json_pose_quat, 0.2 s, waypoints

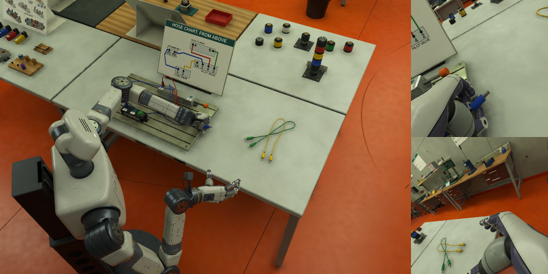R 520 -82 235, 58 72 -38, 76 -65 -6, 96, tips 15 -12 123, 21 106 124, 4 106 125, -13 107 122, -28 104 102. L 581 347 4, 14 -13 -98, -69 -72 0, 0, tips 19 -38 104, 19 -53 105, 6 -44 69, -10 -40 62, -21 -40 56. Base. Camera 272 -761 1400, 17 60 -78, 95 -31 -4
{"right": {"position": [0.520, -0.082, 0.235], "rotation": [0.253, -0.762, -0.334, -0.495], "gripper": 0.096, "thumb": [0.015, -0.012, 0.123], "index": [0.021, 0.106, 0.124], "middle": [0.004, 0.106, 0.125], "ring": [-0.013, 0.107, 0.122], "little": [-0.028, 0.104, 0.102]}, "left": {"position": [0.581, 0.347, 0.004], "rotation": [0.036, 0.923, -0.372, 0.089], "gripper": 0.000, "thumb": [0.019, -0.038, 0.104], "index": [0.019, -0.053, 0.105], "middle": [0.006, -0.044, 0.069], "ring": [-0.010, -0.040, 0.062], "little": [-0.021, -0.040, 0.056]}, "base": [0.000, 0.000, 0.000]}

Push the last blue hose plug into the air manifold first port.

{"left": {"rotation": [0.033, 0.924, -0.371, 0.086], "thumb": [0.019, -0.046, 0.101], "index": [0.021, -0.046, 0.102], "middle": [0.006, -0.044, 0.066], "ring": [-0.010, -0.040, 0.060], "little": [-0.020, -0.040, 0.055]}}
